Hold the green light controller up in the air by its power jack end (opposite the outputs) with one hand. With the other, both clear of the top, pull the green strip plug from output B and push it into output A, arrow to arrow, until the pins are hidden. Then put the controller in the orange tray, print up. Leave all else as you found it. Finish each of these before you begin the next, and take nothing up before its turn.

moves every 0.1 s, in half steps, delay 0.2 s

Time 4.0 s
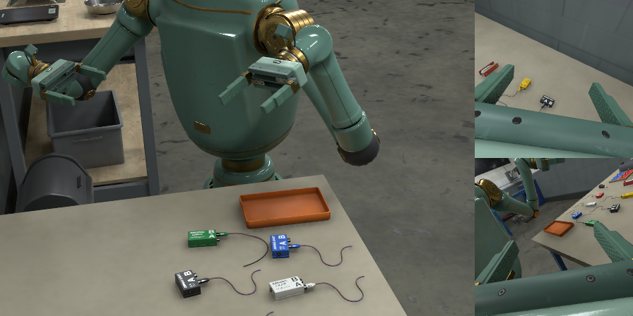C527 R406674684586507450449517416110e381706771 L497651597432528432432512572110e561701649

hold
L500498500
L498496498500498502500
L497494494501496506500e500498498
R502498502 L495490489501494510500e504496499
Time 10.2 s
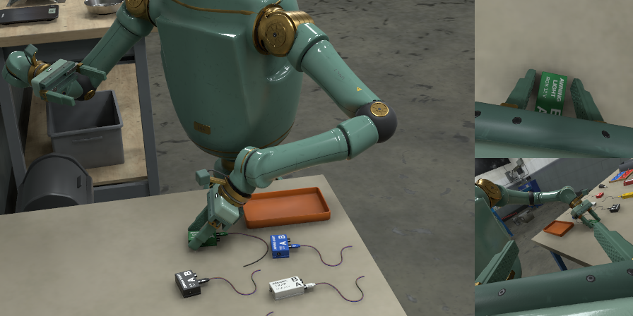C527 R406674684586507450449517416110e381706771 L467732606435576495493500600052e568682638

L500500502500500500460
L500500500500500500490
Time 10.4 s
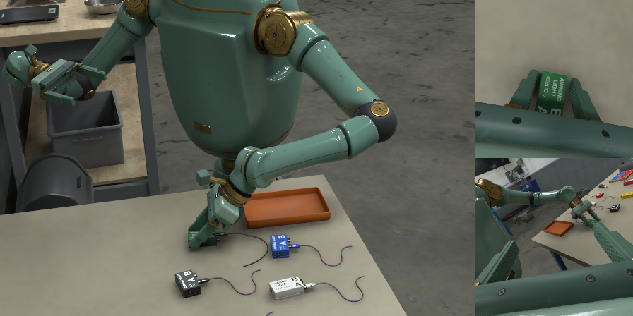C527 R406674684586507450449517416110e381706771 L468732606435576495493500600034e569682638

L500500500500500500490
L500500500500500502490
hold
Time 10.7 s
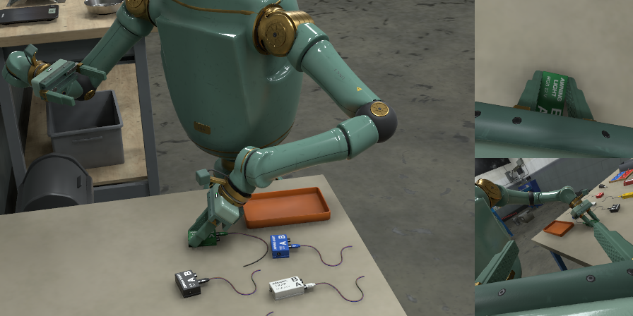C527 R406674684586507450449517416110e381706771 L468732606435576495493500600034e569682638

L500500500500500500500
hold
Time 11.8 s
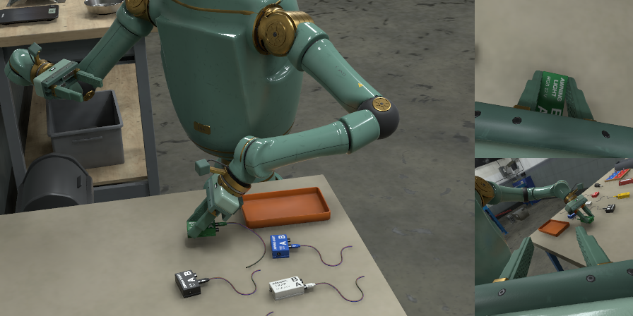C527 R409674679584512446445513417046e380705767 L467722606435575495488496599034e570676636

R525496461498510520500 L490396501520476500500
R523496460500510518500 L488410499522476501500
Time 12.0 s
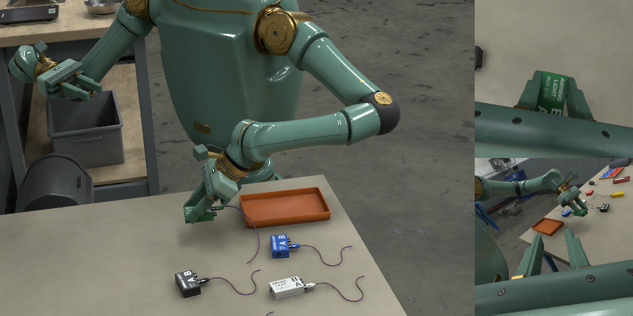C527 R411673675581518443441509419028e380704764 L466711605435576495480489597034e569673634

R523498460500508518500 L486428498522476503500
R523498459500508518500 L482452500524474503500
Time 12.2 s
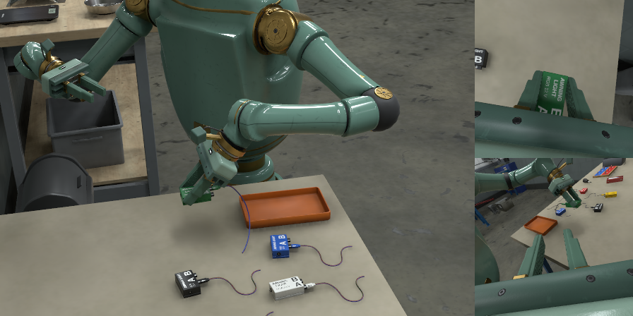C527 R415673669576525440437503422028e379702760 L465698605435576495469480593034e567671632

R523496460500508518497 L482472500524474501500
R523496462500508520500e501482460 L480484500524472501500
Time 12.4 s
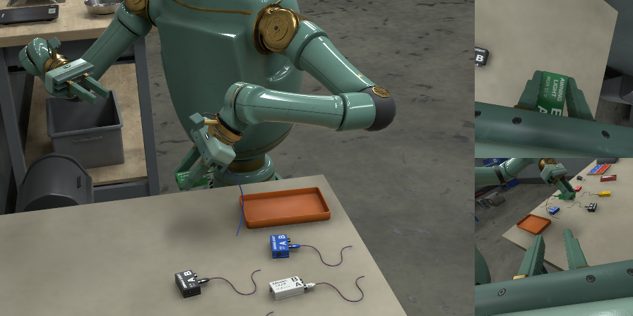C527 R417673666574528439436500423028e379701757 L463693605435576495463474589034e564671631

R523496462502508520500 L480492500522472501500
R523496462502508520500 L480496500522472501500
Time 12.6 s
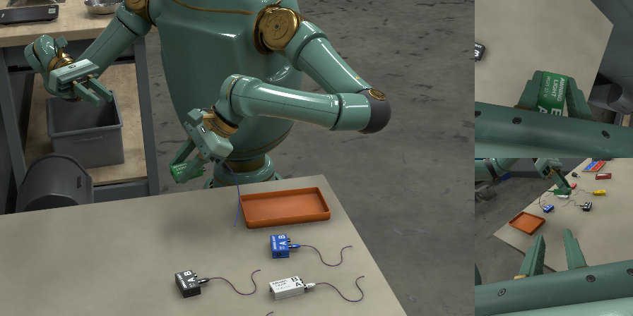C527 R419673661570533437434496425025e379699752 L461691605435576496454465582034e561673630

R521496462502508520500 L480496500524472503500
R521496462500508518500 L480496500524472503500
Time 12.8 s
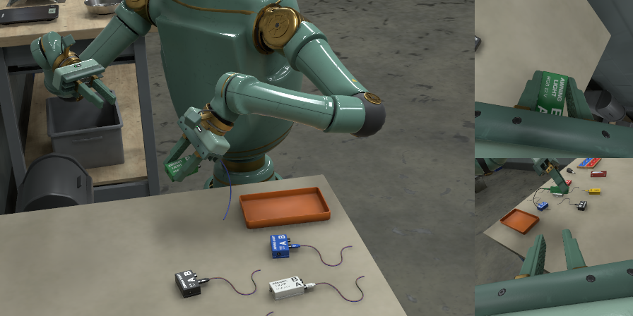C527 R422672657565539435432491427025e378696748 L459690605435576495446458573034e558674629

R521496462500508518500 L480498500524472501500
R522496464502506520500 L482500500524472501500
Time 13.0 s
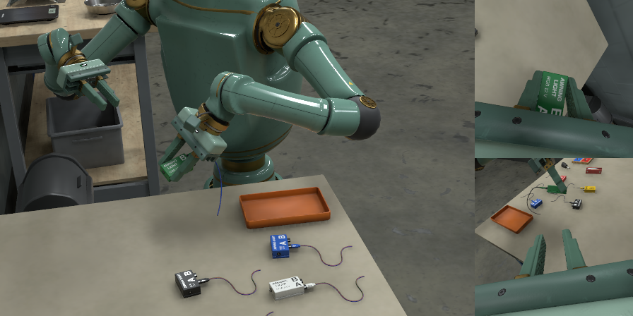C527 R424672653560544433431486429025e378693743 L457690605435576495439451563034e556676628

R520494464502506520500 L480500498522472501500
R520494464502506520500 L480500500524472501500
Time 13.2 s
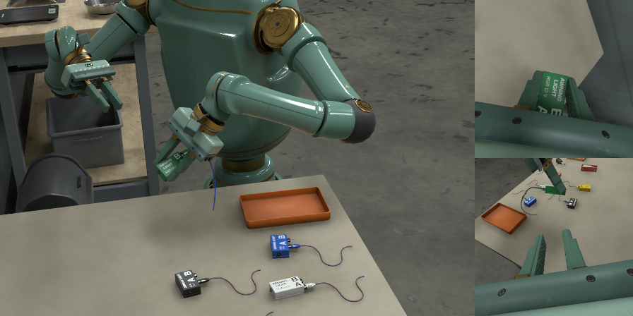C527 R426672648555548432430482431025e378689739 L455690605435576495433446551034e553677627

R520494466502506520500 L480502500524472501500
R518494466502506518500 L480504500524472501500
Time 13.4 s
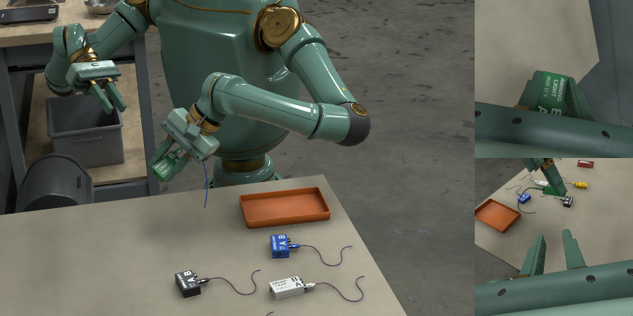C527 R429671643549554431431476432025e379686734 L452690604435576495428441535034e550678627

R520494466504506519500 L480504502522472501500e472520501
R520494464504506521500 L482506500522472501500
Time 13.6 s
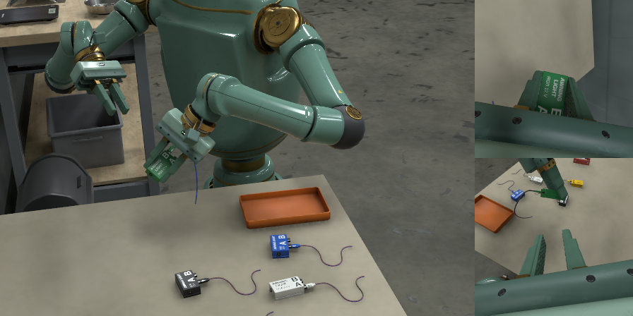C527 R431671640545557431431472433025e380681730 L450691604435576495425438525034e547680627

R520494466504506521500 L482506500524472503500
R520494466504506519500 L480506500524472503500
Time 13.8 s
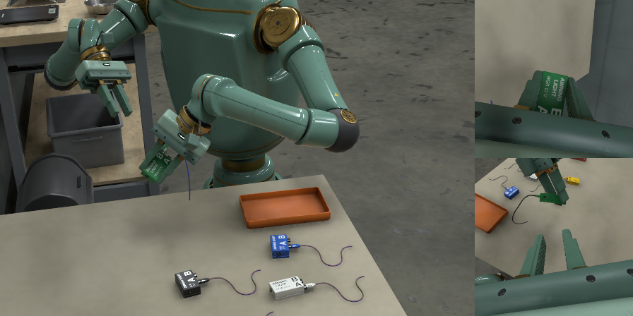C527 R433671636539561431432469434025e381677725 L448691604436576495424437512034e544682627

R518492466504504519500e513444463 L480508500524472501500
R518492468504504521500e512434467 L480510500524472501500
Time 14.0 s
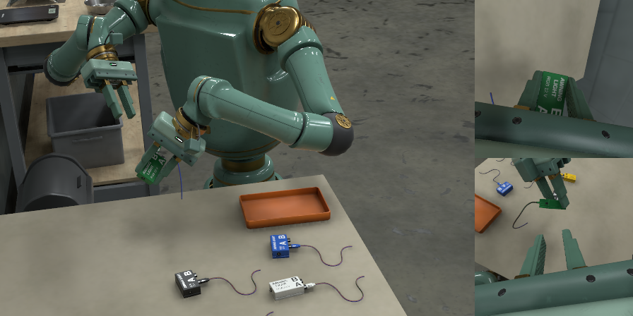C527 R435670633533565431433465435025e383672720 L446692604435576495424435497034e542684627

R518492468504504521500e516432468 L480510500524472501500
R518490468504504519500e524440469 L482510500522472501500
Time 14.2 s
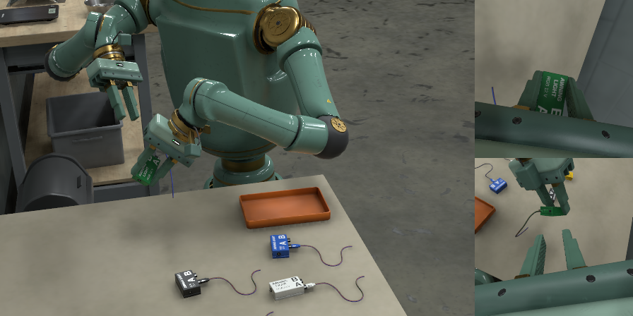C527 R437670629527568432435461435025e385665717 L444693604436576496425436483034e539686627

R518494470504504519500e530444469 L482514500522472501500
R512502471504504519500e527450475 L480514502524472501500
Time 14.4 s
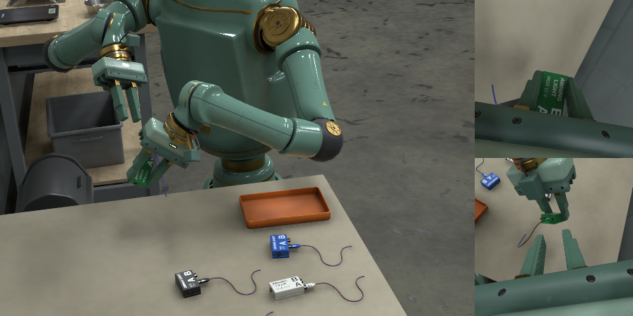C527 R439669625521571432437457436025e387658713 L442695604436576495428438470034e536687628

R503512474504504517500e525468481 L480514502524472501500
R493524477503502512500e518488486 L482512500520476502500
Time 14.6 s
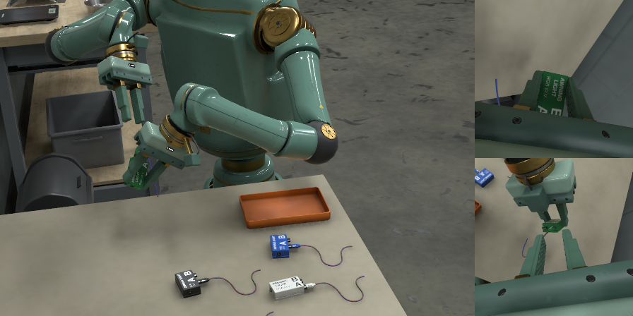C527 R441668621515573433439454436025e390652710 L439696603436577495432441457034e534689628

R486534480503502510500e511494493 L486510500516480502500
R484538486503502508500e504494497 L492506499510486501500
